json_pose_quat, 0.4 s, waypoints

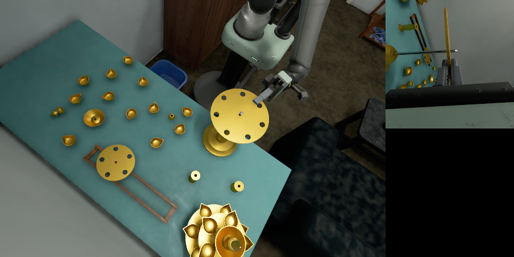R 512 228 255, 96 -26 -9, 8 -2 100, 4. Camera 968 187 808, -39 -12 -91, -58 80 15
{"arm": {"position": [0.512, 0.228, 0.255], "rotation": [0.537, 0.583, 0.450, 0.411], "gripper": 0.004}}

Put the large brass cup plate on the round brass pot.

{"arm": {"position": [0.513, 0.227, 0.149], "rotation": [0.562, 0.558, 0.431, 0.432], "gripper": 0.000}}
